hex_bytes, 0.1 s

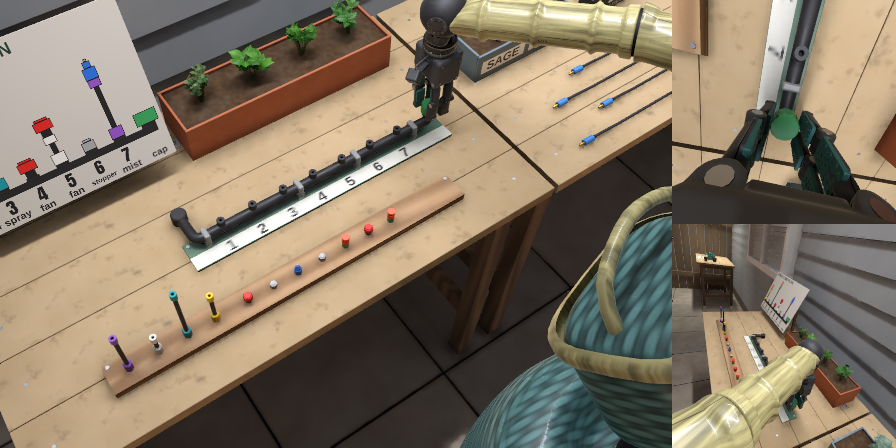R 189 1084 1048, 0 100 1, -50 0 87, 32. Camera 1159, 0 82 57, 100 0 0

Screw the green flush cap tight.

80080080080C7FE808FFF
